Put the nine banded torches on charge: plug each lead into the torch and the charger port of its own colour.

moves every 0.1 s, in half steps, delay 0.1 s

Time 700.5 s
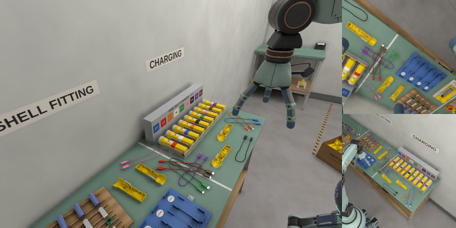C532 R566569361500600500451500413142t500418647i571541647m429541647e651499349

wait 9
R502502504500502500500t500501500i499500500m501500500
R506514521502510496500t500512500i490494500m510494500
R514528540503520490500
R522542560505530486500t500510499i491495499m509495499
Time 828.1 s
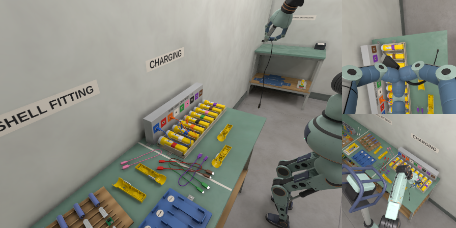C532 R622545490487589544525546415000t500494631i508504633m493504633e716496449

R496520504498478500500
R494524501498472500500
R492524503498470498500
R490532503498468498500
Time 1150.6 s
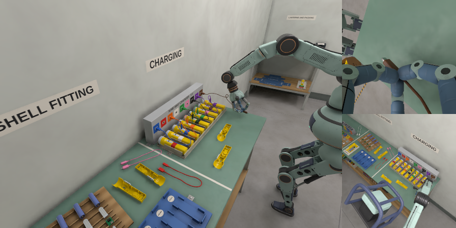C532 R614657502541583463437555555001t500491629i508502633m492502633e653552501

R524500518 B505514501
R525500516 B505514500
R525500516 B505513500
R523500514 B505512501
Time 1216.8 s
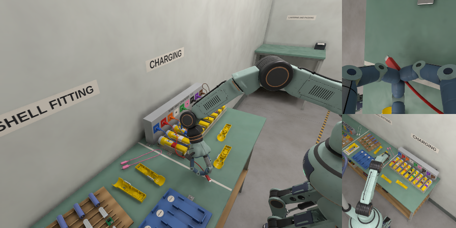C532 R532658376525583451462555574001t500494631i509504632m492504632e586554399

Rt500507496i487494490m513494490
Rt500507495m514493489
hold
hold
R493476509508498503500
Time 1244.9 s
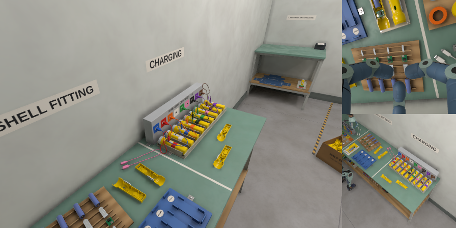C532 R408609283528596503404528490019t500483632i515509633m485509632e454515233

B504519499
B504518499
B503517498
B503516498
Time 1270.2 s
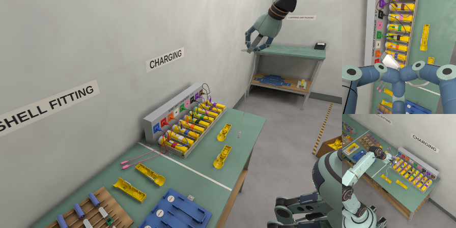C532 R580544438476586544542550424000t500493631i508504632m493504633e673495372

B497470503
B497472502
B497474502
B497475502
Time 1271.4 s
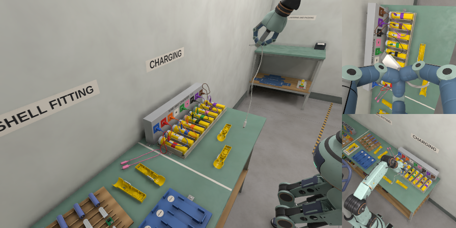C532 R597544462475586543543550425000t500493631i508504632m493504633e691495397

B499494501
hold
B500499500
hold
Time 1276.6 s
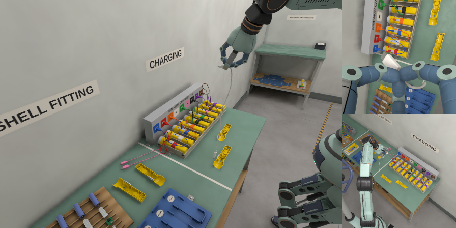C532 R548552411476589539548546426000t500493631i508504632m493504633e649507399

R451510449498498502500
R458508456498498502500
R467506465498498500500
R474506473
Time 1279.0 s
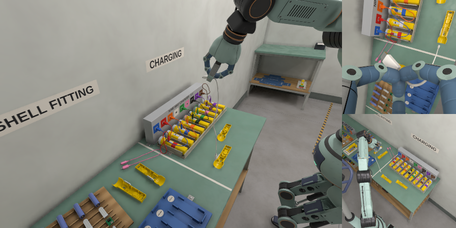C532 R532555395475590537550544426000t500493631i508504632m493504633e630521389

hold
hold
hold
hold
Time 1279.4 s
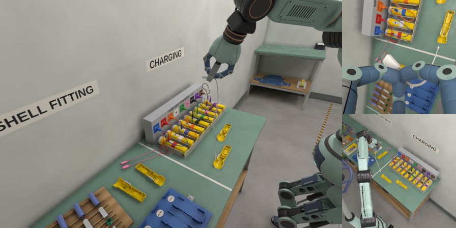C532 R532555395475590537550544426000t500493631i508504632m493504633e630521389

hold
hold
hold
hold
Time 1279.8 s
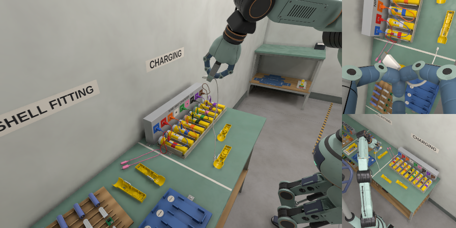C532 R532555395475590537550544426000t500493631i508504632m493504633e630521389

hold
hold
hold
hold
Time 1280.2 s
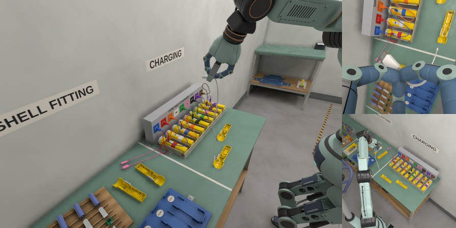C532 R532555395475590537550544426000t500493631i508504632m493504633e630521389

hold
hold
hold
hold
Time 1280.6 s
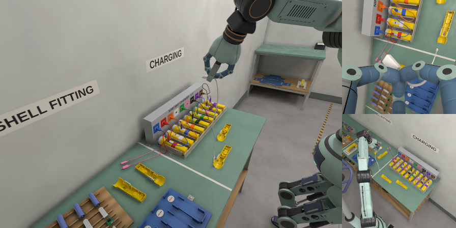C532 R532555395475590537550544426000t500493631i508504632m493504633e630521389

hold
hold
hold
hold
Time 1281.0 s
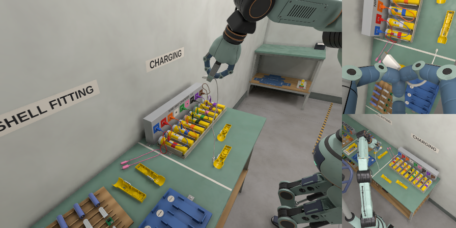C532 R532555395475590537550544426000t500493631i508504632m493504633e630521389

hold
hold
R500502500
R500506500
R500510500
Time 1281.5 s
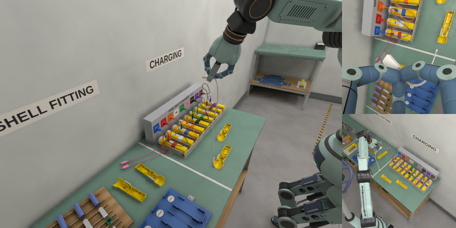C532 R532555395475590537550544426000t500493631i508504632m493504633e630521389

R498514502
R497532506500498500500
R497556510500496500500
R496576516502494500500
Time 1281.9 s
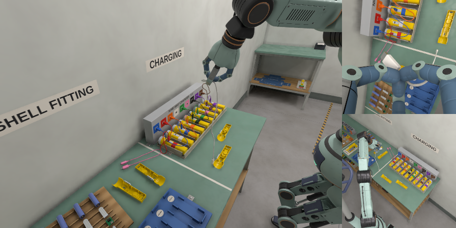C532 R532560395475590537550544426000t500493631i508504632m493504633e631520390

R496590524502492500500
R496594542502490498500
R500590560504488498500
R505582575504486500500
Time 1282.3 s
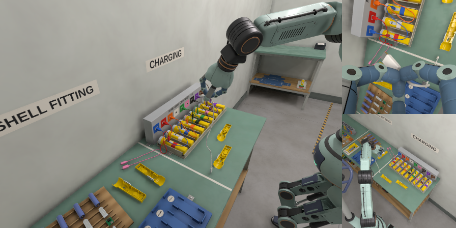C532 R531578401474589537555545430000t500493631i508504632m493504633e633518394

R506572583504486500500
R508564585504486500500
R508562587504486500500
R508560589504486500500
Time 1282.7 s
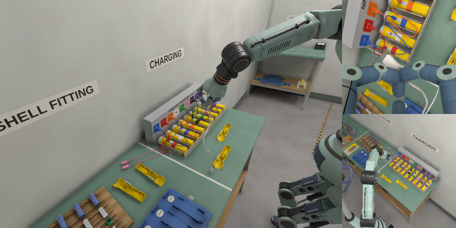C532 R532595419470588537562547437000t500493631i508504632m493504633e635516401

R508560589504486498500
R508558585504486500500
R508560585504486500500
R508558587504488500500
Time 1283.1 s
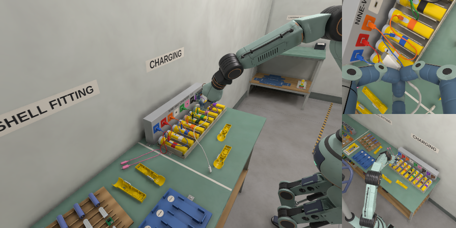C532 R534609439466587535568549446000t500493631i508504632m493504633e634518409

R506560585504490500500
R500564580506492505500
R495566574507494507500
R489554551509496511500
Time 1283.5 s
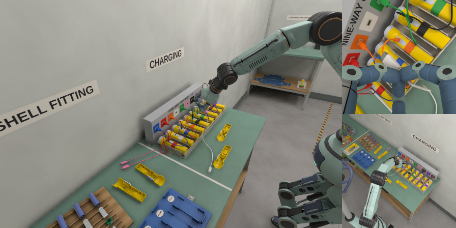C532 R534623457462586535572551453000t500493631i508504632m493504633e630523417

R483542529510498517500
R485532515510500517500
R487526509509500513500
R487520507507500511500
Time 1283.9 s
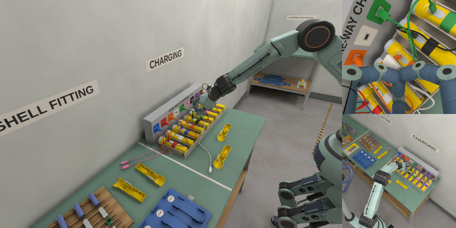C532 R531633466453579540567561458000t500493631i508504632m493504633e626529421

R489516505505500509500
R491512505503500506500
R494508503
hold
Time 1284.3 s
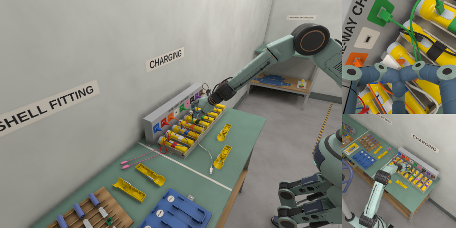C532 R529636467448574543563567461000t500493631i508504632m493504633e623532422

R498502502
hold
R500500500
R498500500
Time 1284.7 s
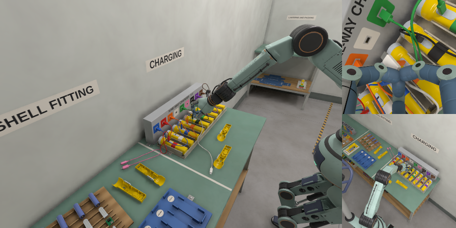C532 R528637468448574543563567461000t500493631i508504632m493504633e623533422

R487504505
R475508510502500500500
R464514515
R456518518502498500500
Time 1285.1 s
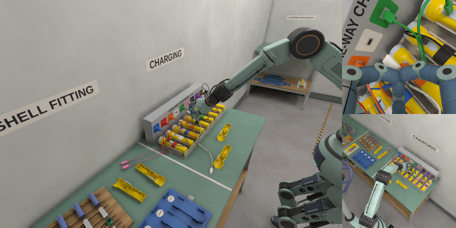C532 R524639469448573544563567461000t500493631i508504632m493504633e620537423

R456516518
R464512515500498502500
R473508511
R481506508502498502500
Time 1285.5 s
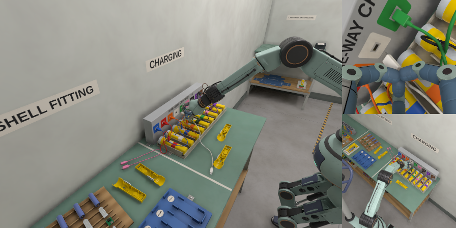C532 R516642473447573543563568462000t500493631i508504632m493504633e616545425

R489504505
R496500502
hold
hold
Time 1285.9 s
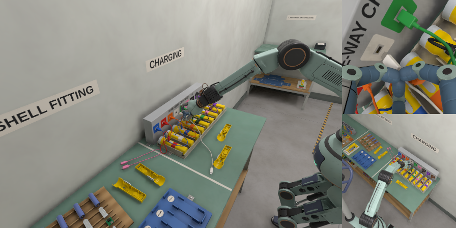C532 R514642473447572544563568463000t500494631i508504632m493504633e615546425

hold
R495494506
R493490511498500500500
R493494509
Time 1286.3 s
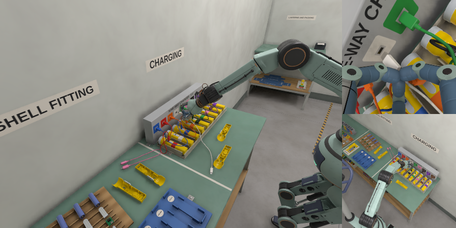C532 R514641474447573543563568463000t500494631i508504632m493504633e615546425

R493502505
R494506503
R492506501
R492508501
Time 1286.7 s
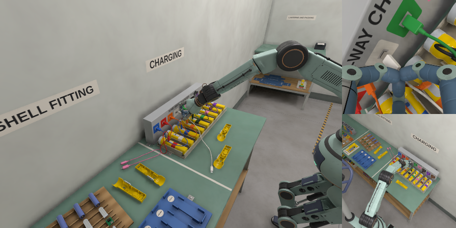C532 R512642475447573543563568463000t500494631i508504632m493504633e614548426

R492508501
R491504505
R491500507
R489498509
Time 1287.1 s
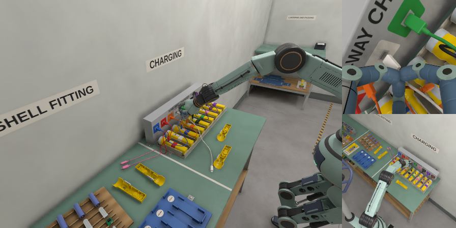C532 R511643475447573543563568463000t500494631i508504632m493504633e613550426

R487498511i486493489
hold
hold
hold
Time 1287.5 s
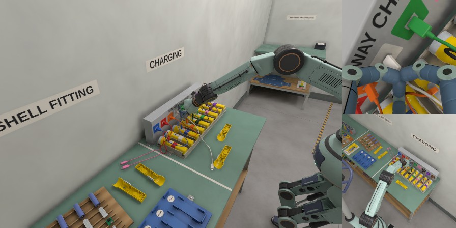C532 R509643476447573543563568463000t500494631i508504633m493504633e613551427

hold
hold
R493498505
hold
R498500504
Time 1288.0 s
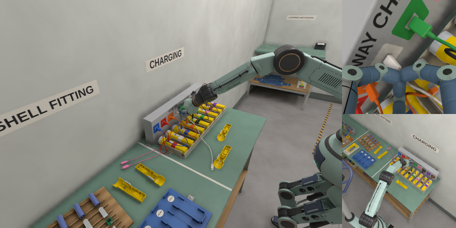C532 R509642476447573543563568463000t500494631i508505633m493505633e613551427

R504500498t500507495
hold
Rm514492488
hold
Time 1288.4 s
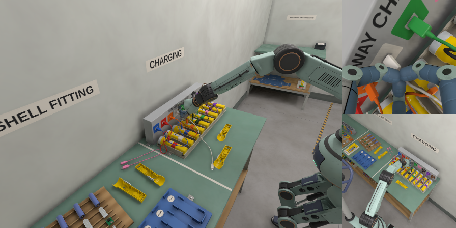C532 R510642476447573543563568463000t500494631i508504633m493504633e613550427

hold
Rt500506495i488493489m513493489
Rt500500498i495498494m505497494
Rt500492501i504503499m496503499
Rt500490502i507505500m493505500
Ri507505501m492506501
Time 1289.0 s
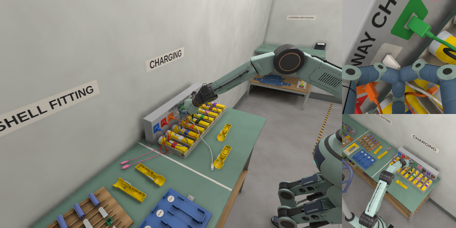C532 R510643476447573543563568463002t500491631i508504631m492504632e613550427

Rm494503501
Rm498501500
hold
R509490493
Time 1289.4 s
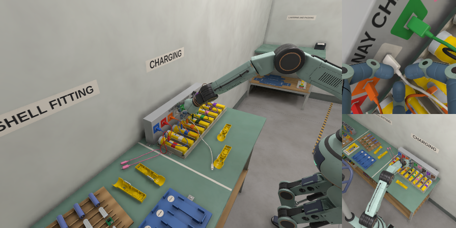C532 R510642476447573543563568463018t500483633i515509632m485509632e613550427

R522472482i499500500
R535450471498506498500
R546434462497512494500
R551434453493520487500
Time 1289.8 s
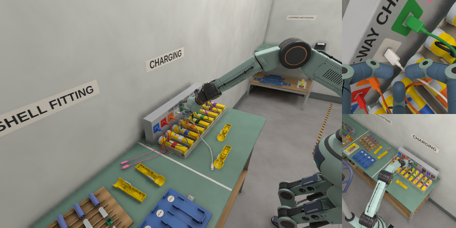C532 R514636473448573543563568461018t500483633i515509632m485509632e617543424

R554444441488530483500
R546462442482540480500
R530482455478550480500
R520496462474558479500
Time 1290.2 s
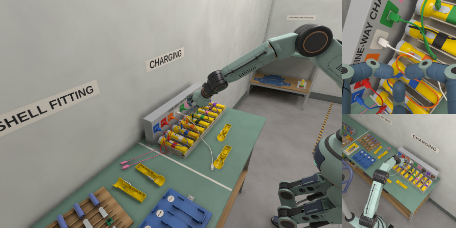C532 R526624462465582546559557443018t500483633i514509632m485509632e622532417

R516502463471560483500
R515504465475562490500
R515504469477564492500
R515504471478564496500
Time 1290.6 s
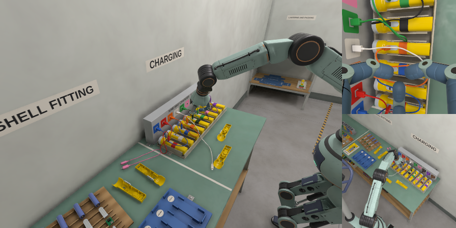C532 R531624454494592538531538413018t500483633i514509632m485509632e616540415

R515506471482564500500
R515506471484564500500
R515504473486564503500
R514504475489564505500
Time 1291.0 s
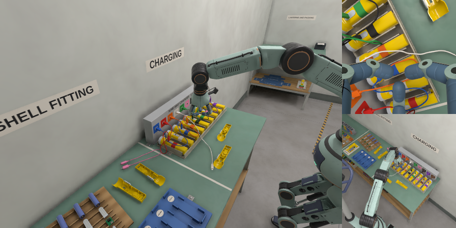C532 R534625447511597523486525404018t500483633i514509632m485509632e611548416

R515504473491566505500
R513506473493564505500
R513506473496566504500
R513506473498566504500
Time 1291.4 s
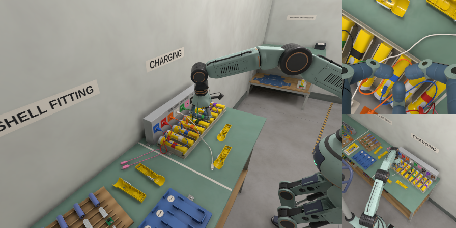C532 R538626440515598510440517422018t500483633i514509632m485509632e612548417

R511508473500566504500
R510510475500564500500
R510512475500566498500
R509512473502566498500
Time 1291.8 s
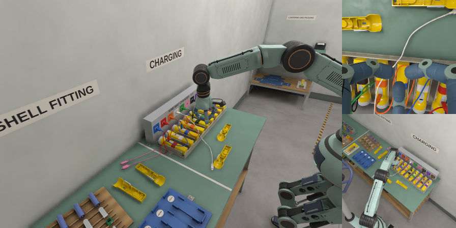C532 R540628434517599502410516460018t500483633i514509632m485509632e613546417

R509512473502566496500
R506514474501564494500
R506518476501566492500
R506518476499566490500
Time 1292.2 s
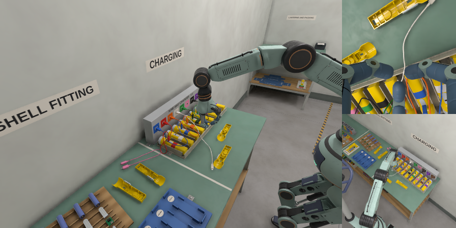C532 R542631428519598495402519509018t500483633i514509632m485509632e613546416

R506520476497564490500
R504522476493564489500
R502522478491564487500
R502524480489564487500
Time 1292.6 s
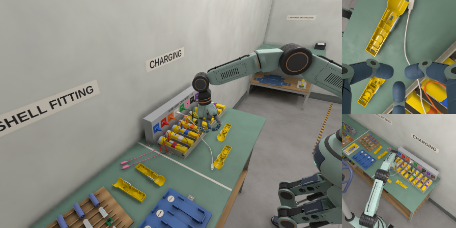C532 R544635422521596483420527554018t500483633i514509632m485509632e611548417

R504528480485562487500
R504528482483560488500
R502530484481554490500
R501526486481546492500
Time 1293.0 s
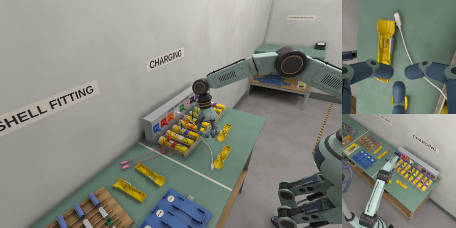C532 R544641417518591463457541581018t500483633i514509632m485509632e611551421

R501526490482538494500
R501520492484526496500
R501516494488518497500
R498508496494510499500
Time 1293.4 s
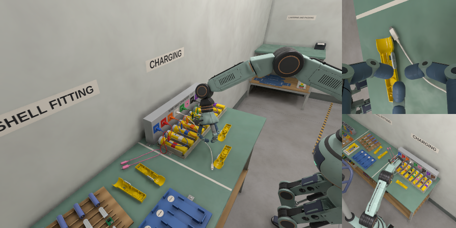C532 R544647414509584446485554583018t500483633i514509632m485509632e611553426

R500502498498504500500
hold
hold
hold
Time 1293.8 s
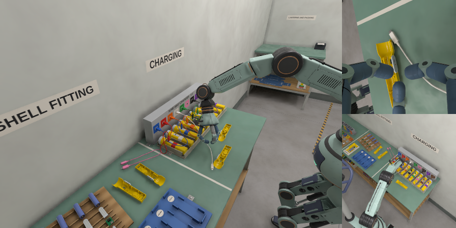C532 R544647414508583445488556582018t500483633i514509632m485509632e612553426

Rm504498501
hold
Rm504498501
Rm504497501
Rm504497501
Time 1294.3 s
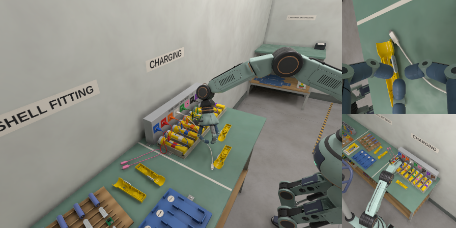C532 R544647414508583445488556582015t500483633i514509632m489506634e612553426

Rm504497501
Rm502499501
Rm500500502
Rm499501503
hold
Rm499501503
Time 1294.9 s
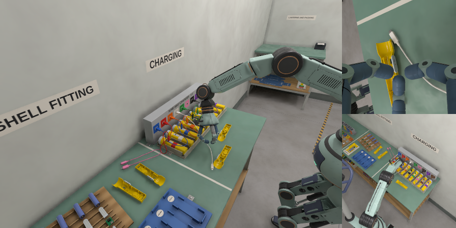C532 R544647414508583445488556582013t500483633i514509632m491505638e612553426

Rm498501503
Rm498501503
R503500492m498502503 B501500498
R506502482500498500500m497502503 B504500494
R509502473500494500500m497502503 B507500490
R510502463500494500500m497501503 B509499486
